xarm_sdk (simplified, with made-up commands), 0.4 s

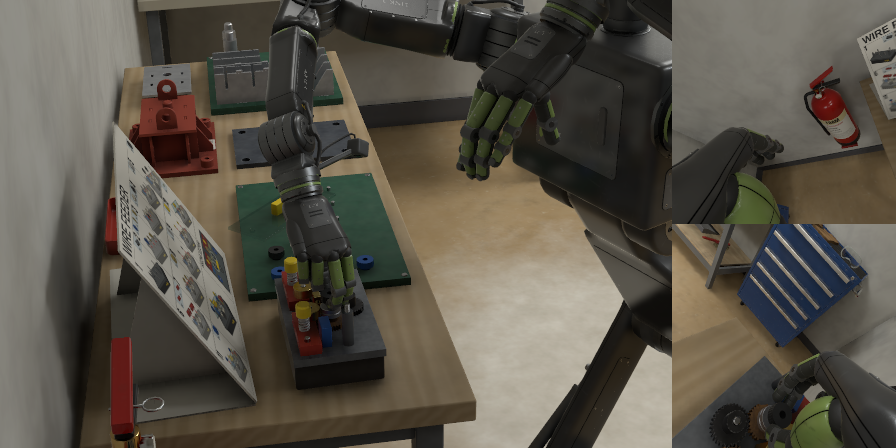R 465 -84 969, 1 -1 -100, 13 99 0, 22, tips 15 28 124, 24 66 125, 7 65 126, -10 40 66, -21 39 59. L 403 211 1278, 0 0 -100, -100 0 0, 96, tips 15 12 123, 21 -106 124, 4 -106 125, -13 -107 122, -28 -104 102. Base. Camera 1109 1028 1766, -45 -76 -47, -85 53 -4
right.set_servo_cartesian([464.8, -83.6, 968.9, -179.8, 0.8, 172.4])
right.set_gripper_position(196)
right.move_thumb(15.2, 28.1, 124.2)
right.move_index(23.6, 65.8, 124.9)
right.move_middle(6.7, 64.7, 125.5)
right.move_ring(-9.8, 39.8, 65.8)
right.move_little(-21.1, 39.3, 59.3)
left.set_servo_cartesian([402.6, 211.1, 1278.5, 179.9, -0.1, -89.9])
left.set_gripper_position(850)
left.move_thumb(15.0, 12.0, 123.1)
left.move_index(21.1, -105.6, 124.2)
left.move_middle(4.0, -106.2, 125.3)
left.move_ring(-12.5, -106.9, 121.5)
left.move_little(-28.1, -104.4, 102.2)
base.move(0.0, 0.0, 0.0)

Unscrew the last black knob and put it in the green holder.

right.set_servo_cartesian([465.8, -85.3, 967.8, -179.3, 0.6, 209.5])
right.set_gripper_position(11)
right.move_thumb(19.4, 64.0, 108.2)
right.move_index(21.5, 48.9, 119.2)
right.move_middle(5.5, 46.8, 116.9)
right.move_ring(-9.8, 39.8, 62.8)
right.move_little(-21.1, 39.3, 56.3)
left.set_servo_cartesian([403.0, 210.7, 1278.4, 179.9, -0.1, -89.9])
